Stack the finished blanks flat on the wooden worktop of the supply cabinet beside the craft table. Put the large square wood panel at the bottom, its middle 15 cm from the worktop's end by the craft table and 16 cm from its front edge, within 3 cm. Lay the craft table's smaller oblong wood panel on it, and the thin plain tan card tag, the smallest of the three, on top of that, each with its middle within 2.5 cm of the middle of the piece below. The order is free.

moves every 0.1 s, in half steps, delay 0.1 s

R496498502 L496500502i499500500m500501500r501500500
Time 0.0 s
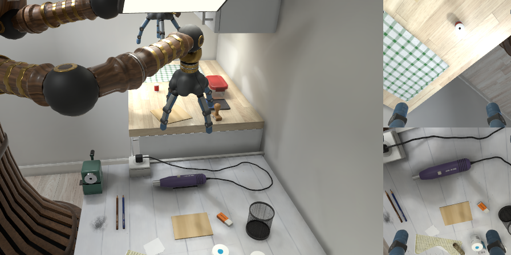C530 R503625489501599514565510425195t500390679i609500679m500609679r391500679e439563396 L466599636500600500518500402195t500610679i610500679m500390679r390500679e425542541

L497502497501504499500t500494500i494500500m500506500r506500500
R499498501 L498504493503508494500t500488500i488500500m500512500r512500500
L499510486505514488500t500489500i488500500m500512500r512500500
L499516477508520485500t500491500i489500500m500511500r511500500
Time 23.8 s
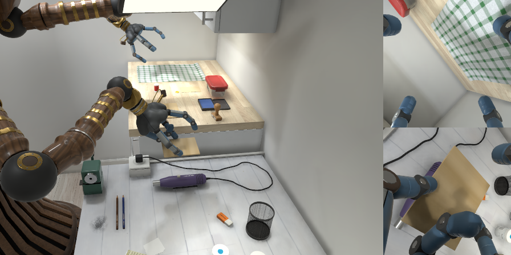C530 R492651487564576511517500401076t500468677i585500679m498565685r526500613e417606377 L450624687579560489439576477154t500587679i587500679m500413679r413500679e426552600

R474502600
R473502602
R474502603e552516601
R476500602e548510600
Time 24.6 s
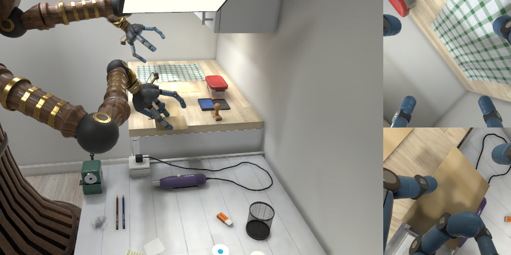C530 R481652533565575511517500401076t500468677i585500679m498565685r526500613e443604419 L450624687579560489439576477154t500587679i587500679m500413679r413500679e426552600

R473500599e531460609
R474500600e518480611
R474502600e513476611
R474500598501500499500e510462609
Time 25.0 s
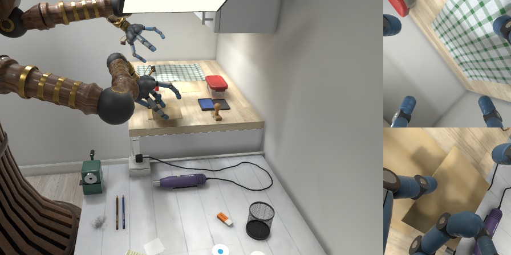C530 R475653556565576510517500401076t500468677i585500679m498565685r526500613e449596443 L450624687579560489439576477154t500587679i587500679m500413679r413500679e426552600

R476504589
R479512578
R485524546
R494530513
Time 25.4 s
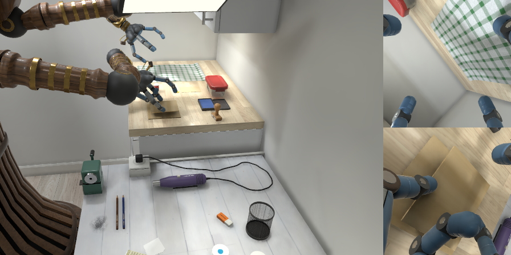C530 R470655575565575510516499401076t500468677i585500679m498565685r526500613e450591465 L450625687579560489439576477154t500587679i587500679m500413679r413500679e426552600

R500526497
R498516496
R498508496
hold
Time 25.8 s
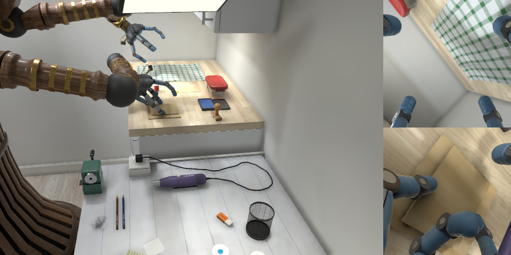C530 R470660575565575510516500401076t500468677i585500679m500565685r526500613e449594468 L450624687579560489439576477154t500587679i587500679m500413679r413500679e426551600

hold
hold
Lt500483500i498500500m500514500r515500500
R500502497 Lt500472501m500519501r519500501
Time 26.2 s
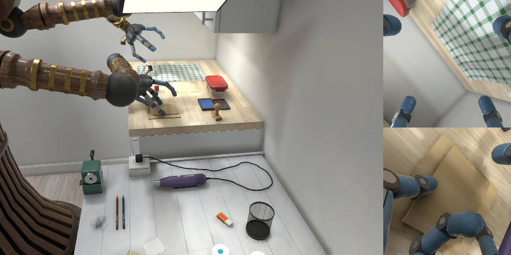C530 R470660576565575510516499401076t500468677i585500679m501565685r526500613e448594468 L450624687579560489439576477154t500586679i587500679m500413679r413500679e426552600

Lt500473501m500519500r507500504
Lt500477500m500516500r512500502
Lt500483499m500515500r519500498
Lm500513500r519500498
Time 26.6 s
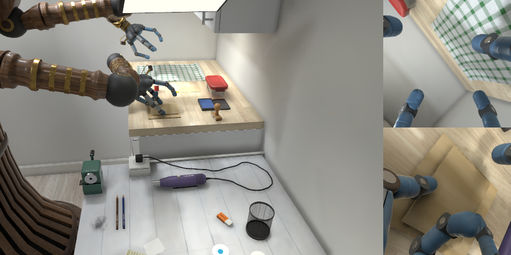C530 R470660576565575510516499401076t500468677i585500679m501565685r526500613e449594468 L450624687579560489439576477098t500553680i585500679m500436679r430500681e426552600

Lm500513500r519500497
Lm500513500r518500496
Lm500510499r518500495
Lr517500494
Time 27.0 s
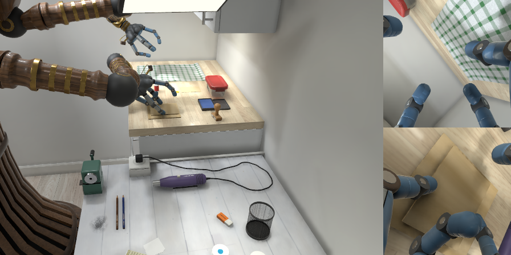C530 R470660576565575510516499401076t500468677i585500679m501565685r526500613e449594468 L450624687579560489439576477074t500545679i585500679m500451679r455500677e426552600

Lr517500493
Lr516500492
Lr516500492
Lr515500491
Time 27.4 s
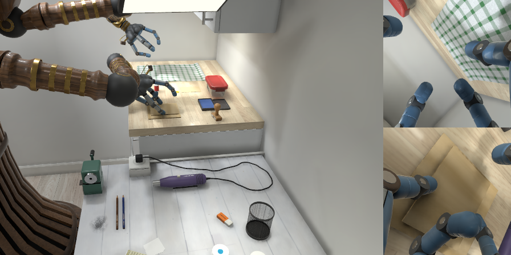C530 R470660576565575510516499401076t500468677i585500679m501565685r526500613e449594468 L450624687579560489439576477070t500545679i585500679m500455679r475500668e426552600

L498496496r514500490
L497496494r514500489
Lr513500489
Lr512500488
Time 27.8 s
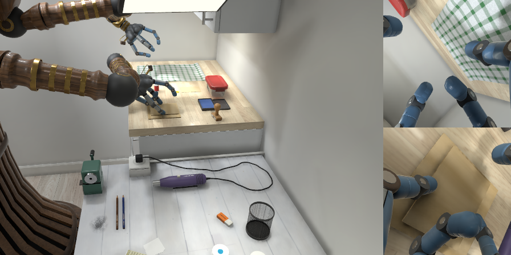C530 R470660576565575510516499401076t500468677i585500679m501565685r526500613e449594468 L450624687579560489439576477070t500545679i585500679m500455679r492500656e426551600

L500498497r511500488
Lr511500487
Rt500497501m499486498 L503498494497498500500r510500487
Rt500499500m500499500 L508500488494494500500r509500486
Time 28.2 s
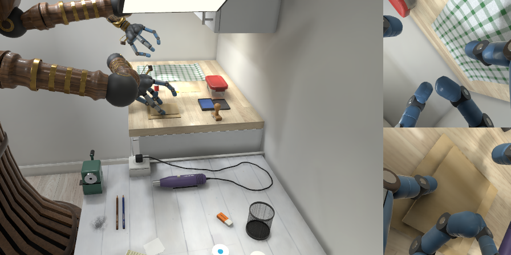C530 R470660576565575510516499401076t500468677i585500679m501565685r526500613e449594468 L450624687579560489439576476070t500545679i585500679m500455679r506500642e426552600

R500500497i501500500m500501500r499500501 L515502481490490499500r508500487
R498496496501500501500t500501499i502500500m499505500r498500501 L524504473484484499500r507500489
R498490496t500499500i503500500m499505500 L531506469480478501500r507500491
R498478496t500497500i504500500m499505500r497500502 L532508464477476501500r507500491e505480462
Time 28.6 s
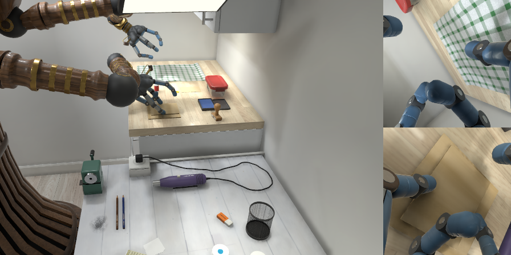C530 R470660576565575510516499401078t500467677i586500679m501565684r525500614e449594468 L455626683580559491443573463070t500545679i585500679m500455679r516500626e427550596

R498458496t500485501i508500500m499499497r478500534 L533506463477476501500r507500491e502476464
R498436496t500477501i512500500m500498496r450500553 L535506464479476500500r506500491e502476462
R500428482t500474501i516500500m500501496r432500553 L535508464479476500500
R507434453t500478501i516500500m500507497r431500534 L535508464477476501500r503500496
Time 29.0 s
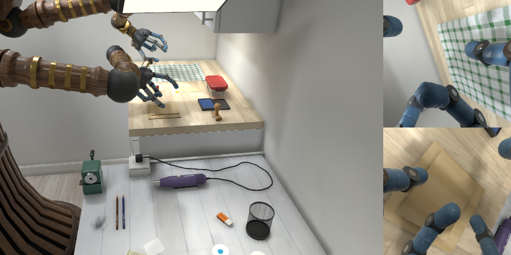C530 R470649575565575511516500401097t500448678i597500679m500565681r495500655e450590467 L463628676582557496452565441070t500545679i585500679m500455679r524500616e427544587

R512452424t500481500m500512498r445500515 L533508463477478501500
R515476406t500485500m500511499r463500505 L535506461479478500500e498480466
R516492399r479500501 L536506463479476500500e497478465
R516496399 L535506464477476501500e499488462
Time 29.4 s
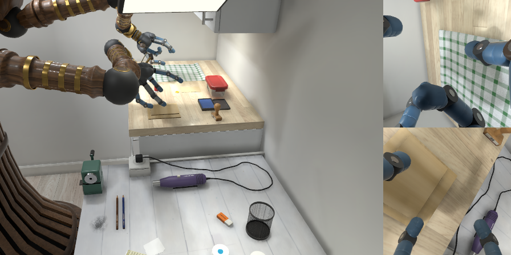C530 R474641558565575511517500401132t500424679i610500679m500576679r429500679e452584452 L472630668582557500464552423070t500545679i585500679m500455679r526500613e427539579

R516496399r495500500 L535508464477476501500e505510453
R516496399 L534508466477476501500e505512450
R516496399 L535508464479476500500e502508453
R516496399 L535506464479476500500e502512450
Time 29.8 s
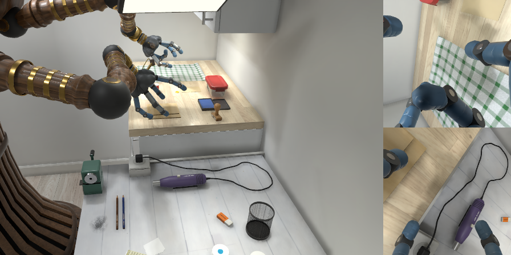C530 R478640536565575511517500401136t500422679i610500679m500578679r422500679e450583429 L480632661581558505479537409070t500545679i585500679m500455679r526500613e428538569

R516496399i498500500 L533508463476476500500e502516450
R518496400i497500500e461498397 L535508464477476498500e499510456
R516498401i496500500e454500399 L535508467479476500500e498510455
R516506401i496500500 L536508466477476501500e496508456
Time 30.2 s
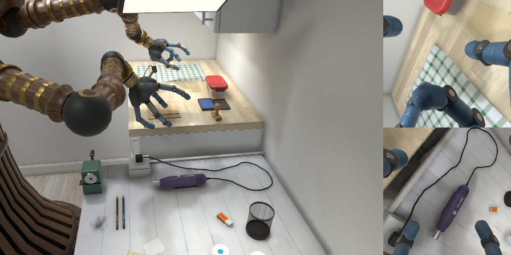C530 R482640513565575511517500401136t500422679i607500679m500578679r422500679e443581405 L489635654580559510497520402070t500545679i585500679m500455679r526500613e427539559

R515516403i496500500 L538514464479476500500
R515528406i496500500 L543526458479478500500
R514538410i496500500 L546538458483482501500e502536459
R513546414i496500499 L543550461492488500500e506562457
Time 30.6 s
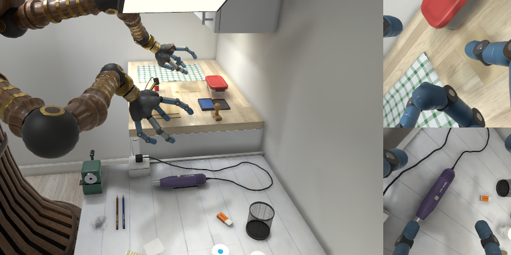C530 R486645492565575511516500401136t500422679i602500679m500578679r422500679e431582384 L498639645578561513514503401070t500545679i585500679m500455679r526500613e426539551

R512550422i496500499 L535550467496494499500
R509548430i496500500 L522538479
R507540444i496500500 L511522491
R502528462i496500500 L500510497
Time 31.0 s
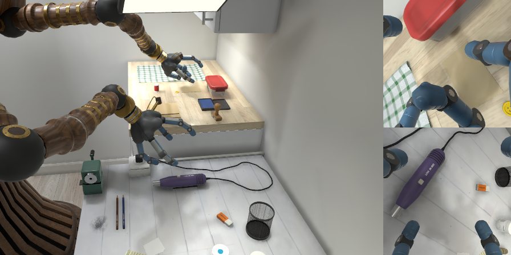C530 R489656475565575511516500401136t500422679i597500679m500578679r422500679e418585369 L506649639578562514518499402070t500545679i585500679m500455679r526500613e427549544

R502516477i495500500
Ri496500500
Ri495500500
Ri495500500
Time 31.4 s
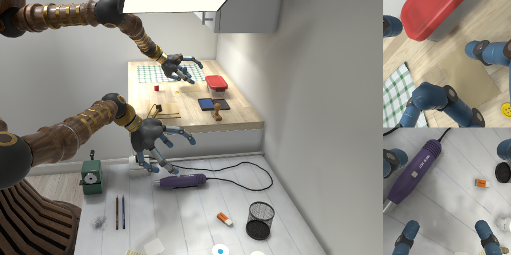C530 R490659470565575511516500401136t500422679i592500679m500578679r422500679e413587366 L506650638578561514518500402070t500545679i585500679m500455679r526500613e427550544

Ri495500500
Ri495500500
Ri496500500
R497498503i495500500 L497500506
Ri495500500
R497498503i495500500
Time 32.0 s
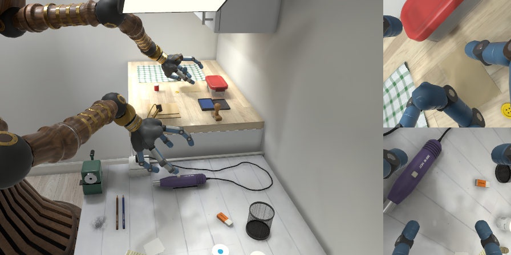C530 R490659471565575511516500401136t500422679i584500679m500578679r422500679e413587366 L506650639578561514518500402070t500545679i585500679m500455679r526500613e427550544

Ri496500500
hold
hold
L496512502
L497530500
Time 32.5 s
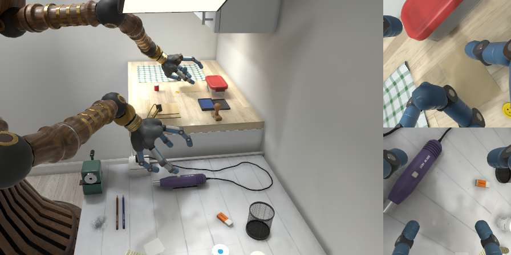C530 R490659471565575511516500401136t500422679i579500679m500578679r422500679e413587366 L506650639578561514518500402070t500545679i585500679m500455679r526500613e428550544

L497540500e506532508
L497542500
L496534502
L497524500
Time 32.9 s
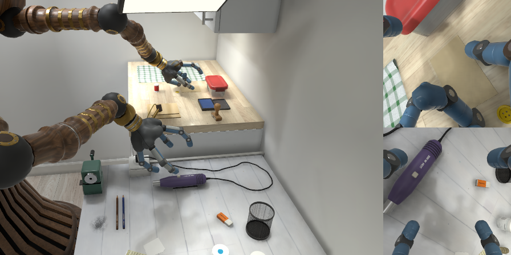C530 R490659471565575511516500401136t500422679i579500679m500578679r422500679e413587366 L505659639578561514518500402070t500545679i585500679m500455679r526500613e429556545

L497514500
L497512500
L497508500
hold
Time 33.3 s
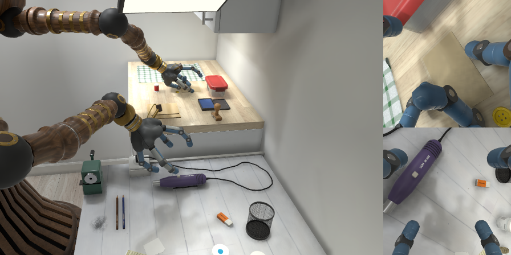C530 R490659471565575511516500401136t500422679i579500679m500578679r422500679e413587366 L505662639578561514518500402070t500545679i585500679m501455678r526500613e429560545

Lm499500501
Lt500499500
Lm498499502
L497500503t500498501m497499502
L497498503m496499501
Lt500500501m495498500
Lt500501500m495496499
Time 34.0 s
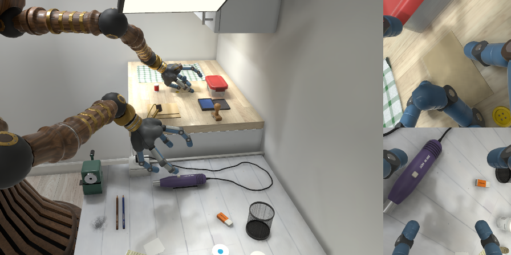C530 R490659471565575511516500401136t500422679i579500679m500578679r422500679e413587366 L505662639578561515518500402067t500543679i585500679m500456680r526500613e429560545

Lm495496498
Lt500501499m496495498
Lt500491499m498495499
Lt500487502m500508502
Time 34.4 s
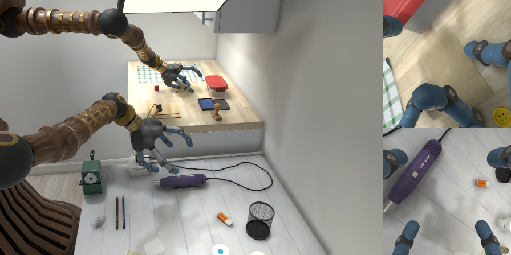C530 R490659471565575511516500401136t500422679i579500679m500578679r422500679e413587366 L505662639578561514518500402071t500544679i585500679m498453677r526500613e429560545

Lt500488502m501508502
Lt500486500
Lt500484498m500505500
Lt500483497
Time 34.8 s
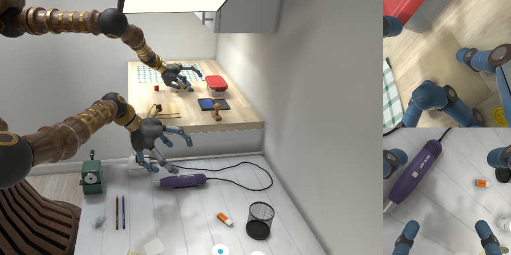C530 R490659471565575511516500401136t500422679i579500679m500578679r422500679e413587366 L505662639578561514518500402050t500529681i585500679m500459679r526500613e429560545

Lt500480494
Lt500479490
Lt500482488m499509498
Lt500493492
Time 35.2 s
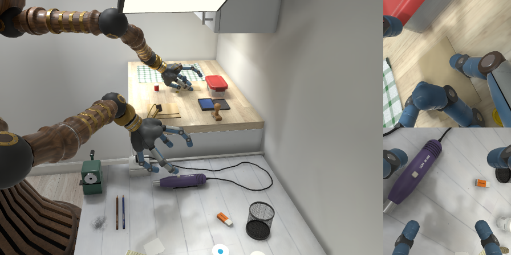C530 R490659471565575511516500401136t500422679i579500679m500578679r422500679e413587366 L505662639578561514518500402048t500517679i585500679m502449683r526500613e429560545

L499500501t500502495
Lt500507497
Lt500511500
hold
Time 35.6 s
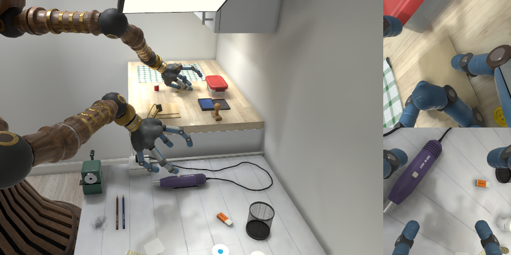C530 R490659471565575511516500401136t500422679i579500679m500578679r422500679e413587366 L505662639578561515518500402050t500523675i585500679m502453682r526500613e429560545

L497492500t500497504
L497482500t500490502
L499468501t500489500m500504499e499476504
L499458501m501506499e497466503
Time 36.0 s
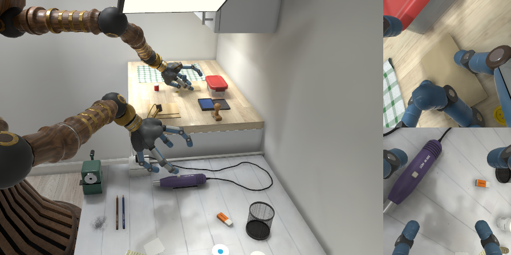C530 R490659471565575511516500401136t500422679i579500679m500578679r422500679e413587366 L505660638578561514518500402049t500525680i585500679m500456681r526500613e429559545

L497460503t500494498m501509498e497470503
L497468503m501511497
L497480503
Lm500510497
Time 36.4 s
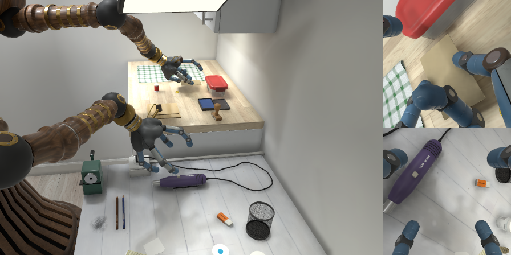C530 R490659471565575511516500401136t500422679i579500679m500578679r422500679e413587366 L505652639578561514518500402049t500524680i585500679m501455682r526500613e428552544

hold
hold
L491500486
L480500468
L470498446
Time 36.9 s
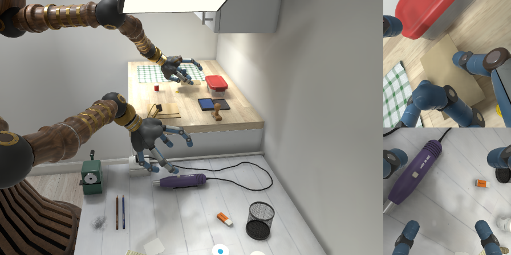C530 R490659471565575510516500401136t500422679i579500679m500578679r422500679e413587366 L504652636578561514518499402049t500524681i585500679m501455682r526500613e427551543

L462500431e480490439
L459500420e474486431
L455502416e469488427
L452504413e465488423
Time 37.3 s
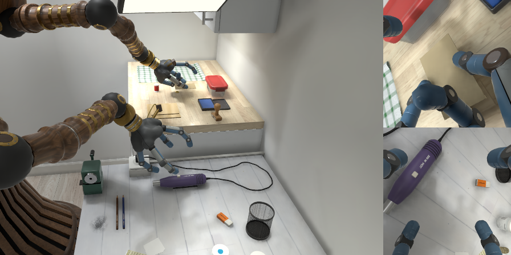C530 R490659471565575511516500401136t500422679i579500679m500578679r422500679e413587366 L496652620578561514518500402049t500524681i585500679m501455682r526500613e423549530

L453502412e461488424
L454500413e457488426
L454502413e454490429
L454502413e450490428
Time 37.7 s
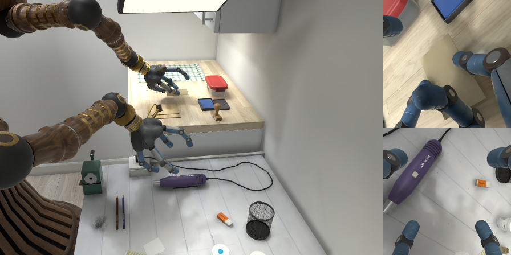C530 R490659471565575511516500401136t500422679i579500679m500578679r422500679e413587366 L486652600578561514518500402049t500524681i585500679m501455682r526500613e414546512

L454502413e444490428
L453502415e432510414
L453504415e422524408
L458506421
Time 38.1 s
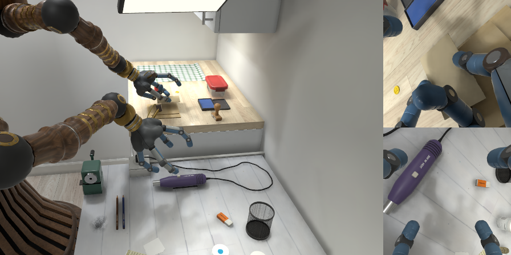C530 R490659471565575511516500401136t500422679i579500679m500578679r422500679e413587366 L477653581578561514518500402049t500524681i585500679m501455682r526500613e401545495

L466512437
L478520464
L492526488
L499524499
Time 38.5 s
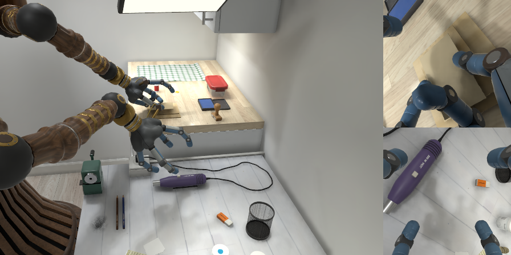C530 R490659471565575511516500401136t500422679i579500679m500578679r422500679e413587366 L471656569578561515519500402049t500524681i585500679m501455682r526500613e389548482

L499518501
hold
hold
hold
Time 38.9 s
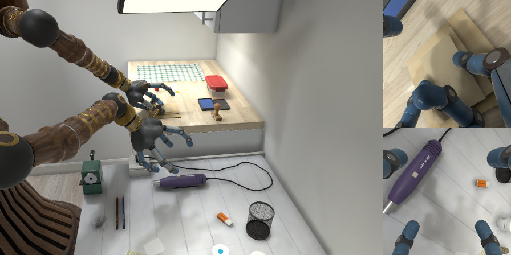C530 R490659471565575511516500401136t500422679i579500679m500578679r422500679e413587366 L471659569578561514518500402049t500524681i585500679m501455682r526500613e389553481

hold
Lt500496498m500507498
L499498501t500499499m500502499
L497496500t500501500i501500500m500499500
L497492500t500502500i502500500m500498500r499500501
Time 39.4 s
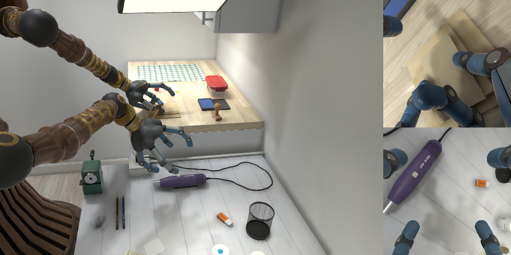C530 R490659471565575511516500401136t500422679i579500679m500578679r422500679e413587366 L471659569578561514518500402049t500524680i585500679m501455682r526500613e389552481

L496480502t500502500i503500500m500497500r498500501
L497464503t500508500i506500500m500497499r481500531
L497440506t500518499i511500500m499495498r456500551
L496422513t500525499i515500500m499492498r448500549e482446500
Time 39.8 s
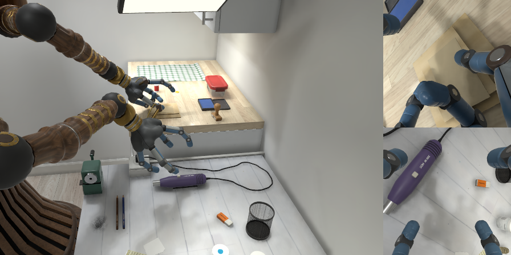C530 R490659471565575511516500401136t500422679i579500679m500578679r422500679e413587366 L471654569578561514518500402057t500530680i590500679m501453681r518500630e388548481

L492420539t500526499i517500500m499488498r449500533e496454510
L488430567t500521499i513500500m500485499r450500519e519478520
L486446590m500490499r463500511e541504529
L485460600500500500500r476500506e559508548
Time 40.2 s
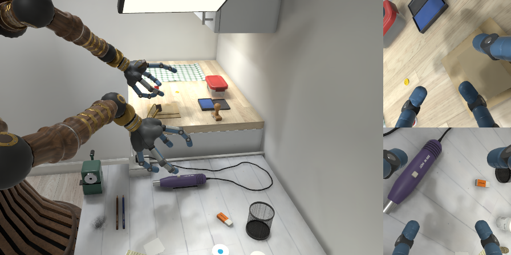C530 R490659471565575511516500401136t500422679i579500679m500578679r422500679e413587366 L469637579578561514518500402101t500560679i609500679m500439679r455500676e387539484

L484464604r489500502e569496567
L483464603i498500500e568490574
L484466596i497500500r497500500e560492571
L484468583i496500500e550492567
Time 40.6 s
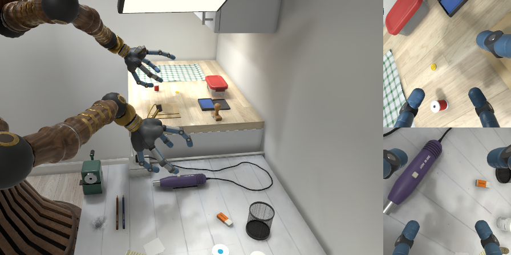C530 R490659471565575511516500401136t500422679i579500679m500578679r422500679e413587366 L466629601577562515518500402107t500563679i609500679m500436679r438500679e401538497

L488476564i496500500e537494549
L491484543i496500499e523498534
L495492520i496500499e511498515
Li496500499
